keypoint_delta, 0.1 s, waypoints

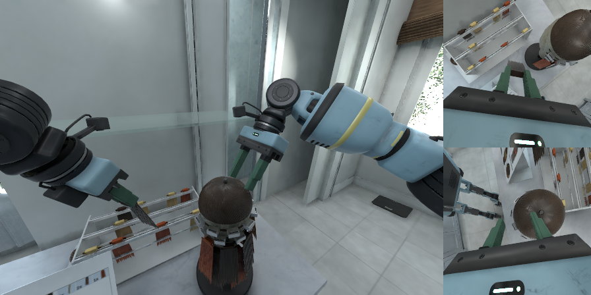R 48 191 307, -44 86 -26, -49 1 87, 55. L -204 206 255, 17 86 48, 94 0 -33, 27. Base. Camera 596, 0 34 94, 100 0 0

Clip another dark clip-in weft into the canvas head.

R436477467506500498501499495 L514471477509502482539502489 B500500500
